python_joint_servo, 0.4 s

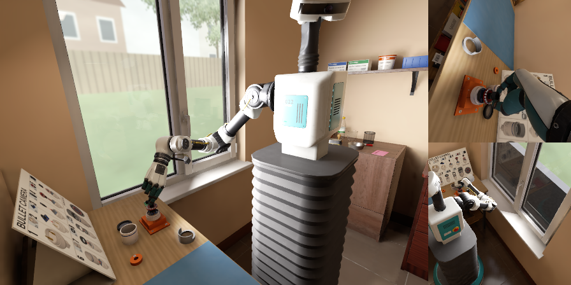R joints 1 44 115 56 -63 -55, 473 -348 106, 43 -23 -87, 46 89 0, 9, tips 15 30 125, 16 63 125, 6 45 63, -10 42 56, -22 42 51. Torso joints 389. Base. Camera 742 326 520, -64 -72 -28, -74 68 -5
arm.servo_j([0.012, 0.773, 2.006, 0.980, -1.094, -0.965])
arm.gripper.move(0.009)
arm.move_thumb(0.015, 0.030, 0.125)
arm.move_index(0.016, 0.063, 0.125)
arm.move_middle(0.006, 0.045, 0.063)
arm.move_ring(-0.010, 0.042, 0.056)
arm.move_little(-0.022, 0.042, 0.051)
torso.move(0.389)
base.move(0.000, 0.000, 0.000)

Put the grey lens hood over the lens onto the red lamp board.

arm.servo_j([0.012, 0.747, 1.986, 0.967, -1.092, -0.990])
arm.gripper.move(0.000)
arm.move_thumb(0.016, 0.042, 0.121)
arm.move_index(0.017, 0.051, 0.123)
arm.move_ring(-0.010, 0.042, 0.057)
arm.move_little(-0.021, 0.042, 0.051)
